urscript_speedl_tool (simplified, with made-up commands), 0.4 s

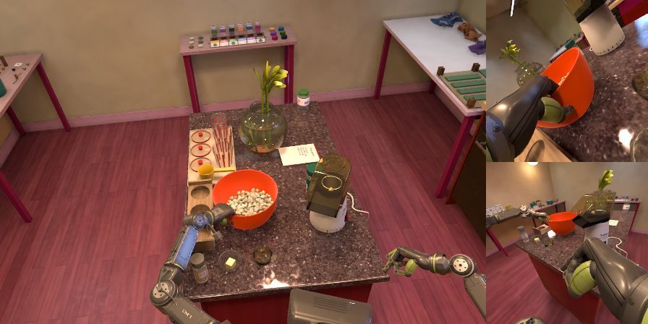R 394 1123 694, -71 68 -15, -37 -19 91, 0, tips 21 44 80, 18 47 124, 6 44 75, -10 40 66, -23 39 60. L -133 1242 1025, 24 92 29, -67 38 -64, 0, tips 16 -42 123, 20 -56 125, 5 -50 125, -12 -47 121, -27 -50 109. Base. Camera 2267, -5 66 75, 100 7 0

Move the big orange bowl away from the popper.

right: speedl(in_tool([0.000, 0.000, 0.000, 0.00, 0.00, 0.00]), a=5)
right: rq_move(255)
right: set_thumb([0.000, 0.000, 0.000])
right: set_index([0.000, 0.000, 0.000])
right: set_middle([0.000, 0.000, 0.000])
right: set_ring([0.000, 0.000, 0.000])
right: set_little([0.000, 0.000, 0.000])
left: speedl(in_tool([0.002, -0.002, 0.000, 0.00, 0.00, 0.00]), a=5)
left: rq_move(255)
left: set_thumb([0.000, 0.000, 0.000])
left: set_index([0.000, 0.000, 0.000])
left: set_middle([0.000, 0.000, 0.000])
left: set_ring([0.000, 0.000, 0.000])
left: set_little([0.000, 0.000, 0.000])
set_base([0.000, 0.000, 0.000])
